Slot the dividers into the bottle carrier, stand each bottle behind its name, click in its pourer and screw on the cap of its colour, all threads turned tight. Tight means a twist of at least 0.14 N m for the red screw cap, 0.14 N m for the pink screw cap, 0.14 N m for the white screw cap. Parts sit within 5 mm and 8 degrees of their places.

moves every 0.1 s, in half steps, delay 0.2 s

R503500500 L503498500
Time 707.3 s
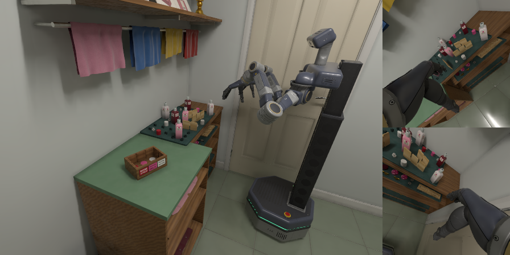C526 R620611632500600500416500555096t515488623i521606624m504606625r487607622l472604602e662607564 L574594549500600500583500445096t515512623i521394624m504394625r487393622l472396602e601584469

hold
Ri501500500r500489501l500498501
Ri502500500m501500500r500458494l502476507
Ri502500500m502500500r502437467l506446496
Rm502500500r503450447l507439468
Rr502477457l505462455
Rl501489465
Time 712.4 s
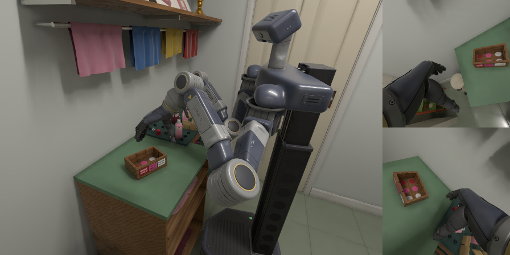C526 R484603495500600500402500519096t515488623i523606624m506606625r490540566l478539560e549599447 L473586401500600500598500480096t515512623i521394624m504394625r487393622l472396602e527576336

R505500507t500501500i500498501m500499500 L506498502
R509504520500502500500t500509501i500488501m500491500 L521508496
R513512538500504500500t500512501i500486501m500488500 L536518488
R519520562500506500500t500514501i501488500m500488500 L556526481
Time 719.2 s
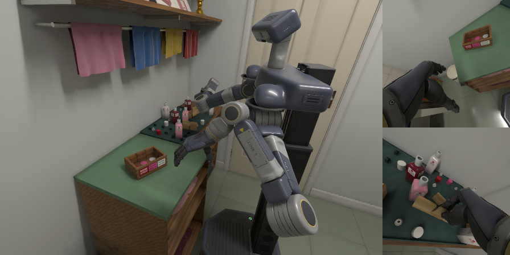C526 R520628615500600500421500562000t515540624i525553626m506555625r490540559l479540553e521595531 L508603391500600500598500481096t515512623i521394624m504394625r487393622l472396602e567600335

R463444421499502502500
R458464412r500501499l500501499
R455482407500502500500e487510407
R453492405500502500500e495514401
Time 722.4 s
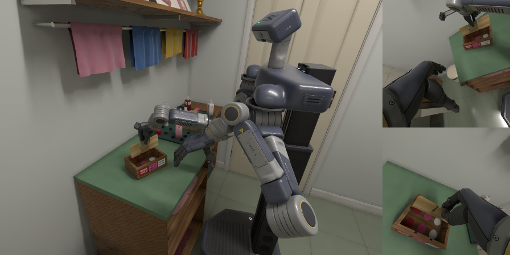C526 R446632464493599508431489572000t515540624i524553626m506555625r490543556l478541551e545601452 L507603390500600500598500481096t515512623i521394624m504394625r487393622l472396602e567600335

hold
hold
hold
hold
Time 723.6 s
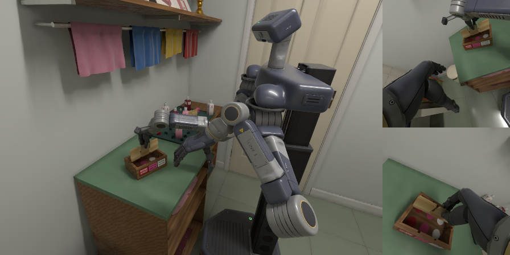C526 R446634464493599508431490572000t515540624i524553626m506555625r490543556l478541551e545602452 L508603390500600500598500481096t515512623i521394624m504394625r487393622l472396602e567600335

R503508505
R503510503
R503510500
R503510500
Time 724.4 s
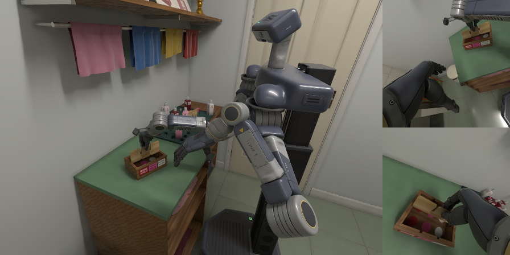C526 R446638464494600505436492577000t515540624i524553626m506555625r490543556l478541551e544602453 L508603390500600500598500481096t515512623i521394624m504394625r487393622l472396602e567600335

hold
hold
hold
R503508503
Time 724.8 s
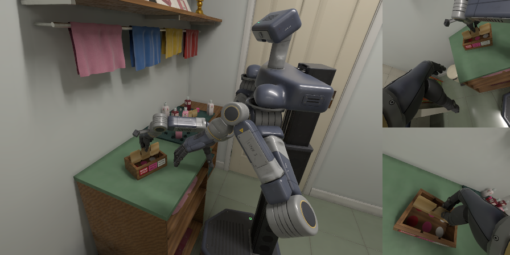C526 R446639465494600505436492577000t515540624i524553626m506555625r490543556l478541551e544602453 L508603390500600500598500481096t515512623i521394624m504394625r487393622l472396602e567600335

R503518503
R502526501e502504501
R502532501
R503534500
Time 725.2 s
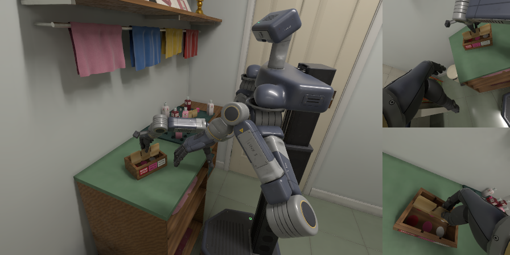C526 R446643465495600505436493577000t515540624i524553626m506555625r490543556l478541551e544603454 L508603390500600500598500481096t515512623i521394624m504394625r487393622l472396602e567600335

R502532501
R503522503
R503512503
R502504501
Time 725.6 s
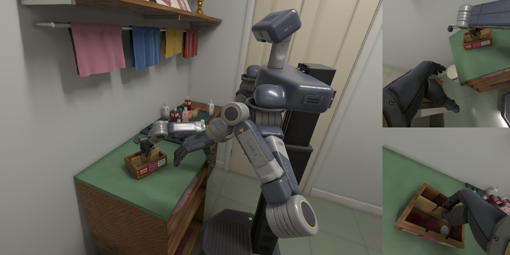C526 R446650465495600505436493577000t515540624i524553626m506555625r490543556l478541551e545606455 L508603390500600500598500481096t515512623i521394624m504394625r487393622l472396602e567600335

R502500501i491469481
hold
hold
Rt505528486i495483492m499486492
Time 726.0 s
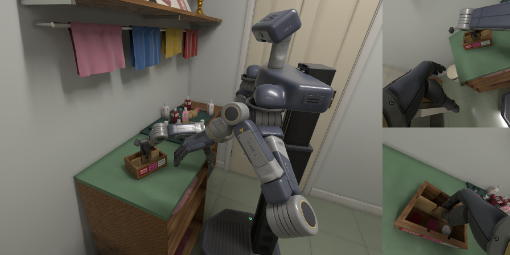C526 R446651465495600505436492577000t515540624i524553626m506555625r490543556l478541551e545606455 L508603390500600500598500481096t515512623i521394624m504394625r487393622l472396602e567600335

Rt500501500i500499500m500499500
Rt500499500i499502500m499501500
Rt499498499i498503500m499503500
Rt500498499i499504500m499504500
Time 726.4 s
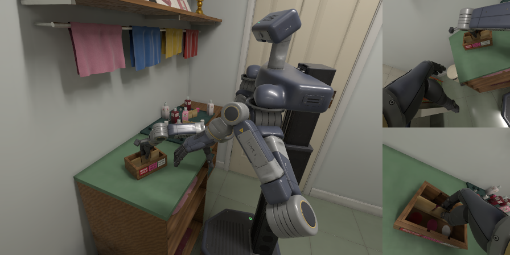C526 R446651465494600505437492577002t516538625i527554626m507555625r490543556l478541551e544606455 L508603390500600500598500481096t515512623i521394624m504394625r487393622l472396602e567600335

Rt500493499i499508499m500508499r500499502l500499502
Rt500489500i499511499m500511500r500497503l501497503
Rt500492500m500507500r500498506l501498505
Rt500496501i499504500m500502501r500499504
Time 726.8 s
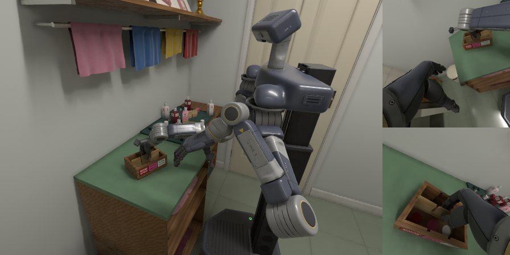C526 R446651465494600505436492577017t515531624i524562625m506564624r490541558l478540553e544606455 L508603390500600500598500481096t515512623i521394624m504394625r487393622l472396602e567600335

hold
R503488503r500500502l500500502
R503466505498498499500r500500502
R509444518497492500500r500500502l500500502
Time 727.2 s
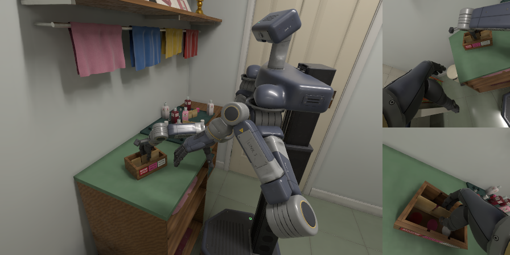C526 R446650465495600505437492577024t515527625i523566625m506566625r490540562l479539557e545606455 L508603390500600500598500481096t515512623i521394624m504394625r487393622l472396602e567600335

R520426536500482500500r500500502e524502483
R530428558500470500500r500500502l501500502e530510485
R538442577500460500500r500500502
R544462589500454500500
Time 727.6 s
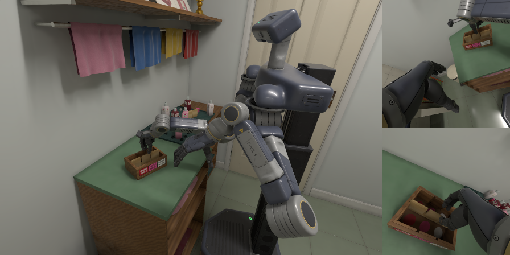C526 R449638470494600504429493570024t515527625i523566625m506566625r490540564l478539558e549606452 L507603390500600500598500481096t515512623i521394624m504394625r487393622l472396602e567600335

R544476595500452497500
R545482598500450497500
R546486599501450498500
R546486596501448498500e466510539
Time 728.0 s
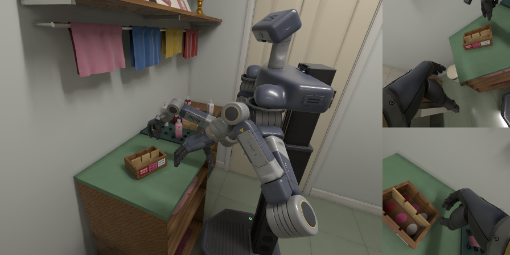C526 R458630489494600501409494542024t515527625i523566625m506566625r490540566l479539560e551612456 L508603390500600500598500481096t515512623i521394624m504394625r487393622l472396602e567600335

R546488596500448497500e450500547
R546488596500448497500e438496558
R546488596501448498500e432492571
R544486595501448498500e431486583
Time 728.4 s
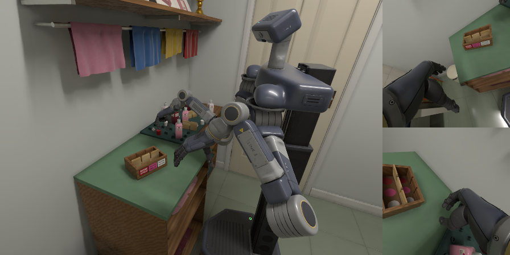C526 R467628510496600499400496505024t515527625i523566625m506566625r490540566l479539560e541614467 L508603390500600500598500481096t515512623i521394624m504394625r487393622l472396602e567600335

R544488595501450498500e435480594
R542490588501454498500e446480593
R536492573501462498500e459478580
R531492564503468497500e448444548
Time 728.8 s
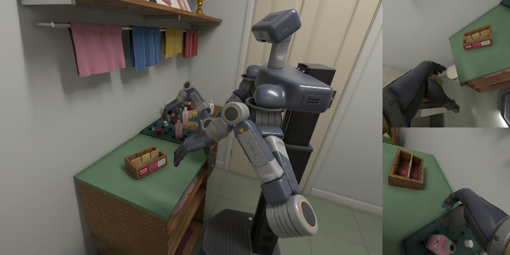C526 R477625531497600499406497467024t515527625i523566625m506566625r490540566l479539560e528610486 L507603390500600500598500481096t515512623i521394624m504394625r487393622l472396602e567601335

R531492566503468497500e424380524
R537490576500460497500e421338544
R543490584500452497500e443344583
R547492592504448498500e473380604
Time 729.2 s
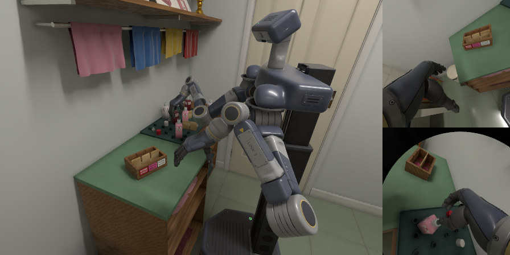C526 R483624546499600499417498444024t515527625i523566625m506566625r490540566l479539560e513587496 L508603390500600500598500481096t515512623i521394624m504394625r487393622l472396602e567601335

R546498596504448498500e497418616
R545514593503450500500e514456614
R541538582502456501500e524486601
R532566562500466500500e527510578
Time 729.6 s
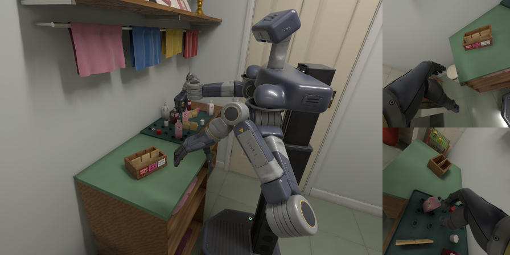C526 R493623566500600499445499417024t515527625i523566625m506566625r490540566l479539560e511568520 L508603390500600500598500481096t515512623i521394624m504394625r487393622l472396602e567601335

R521578540501478498500e523530557
R511570522503488500500e516534531
R505550507
R503522500
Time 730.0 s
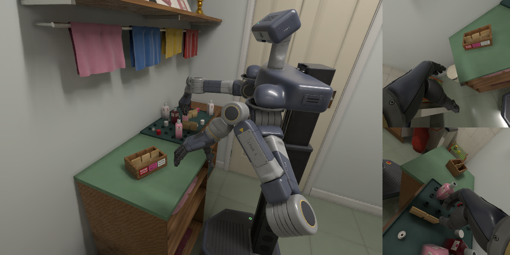C526 R499637579501600499465500406024t515527625i523566625m506566625r490540566l479539560e516573534 L508602390500600500598500481096t515512623i521394624m504394625r487393622l472396602e567601335

hold
R501498498500500500500
hold
hold
